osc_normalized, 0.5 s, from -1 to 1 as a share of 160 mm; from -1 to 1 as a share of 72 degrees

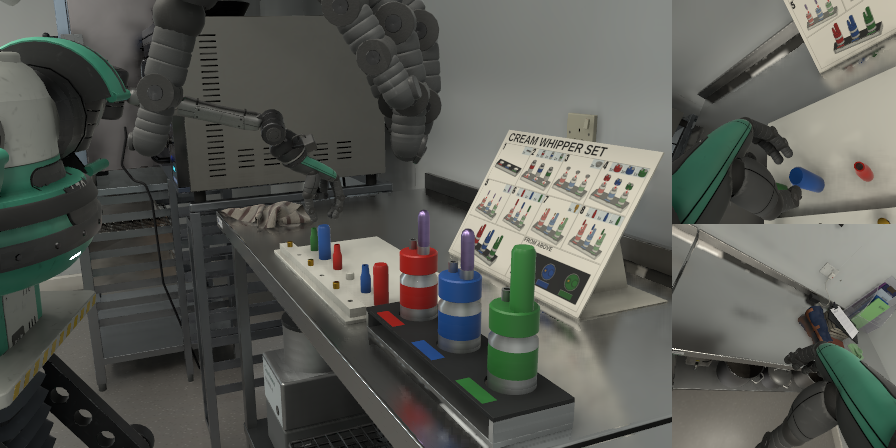R 339 -404 398, -1 0 -100, 98 -19 -1, 96, tips 15 -12 123, 21 106 124, 4 106 125, -13 107 122, -28 104 102. L 389 649 108, 0 0 -100, -83 -56 -1, 35, tips 15 -22 124, 24 -72 125, 6 -72 125, -10 -40 66, -21 -39 60. Base. Camera 351 -692 426, 5 97 -25, 100 -6 -3

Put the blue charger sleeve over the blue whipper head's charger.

[0.000, 0.000, 0.000, 0.000, 0.000, 0.000, -1.00, 0.000, 0.000, 0.000, 0.000, 0.000, 0.000, 0.000, 0.000, 0.000, 0.000, 0.000, 0.000, 0.000, 0.000, 0.000, -0.006, 0.000, -0.222, -0.003, 0.006, 0.007, 0.28, 0.000, 0.000, 0.000, 0.000, 0.000, 0.000, 0.000, 0.000, 0.000, 0.000, 0.000, 0.000, 0.000, 0.000, 0.000, 0.000, 0.000, 0.000]
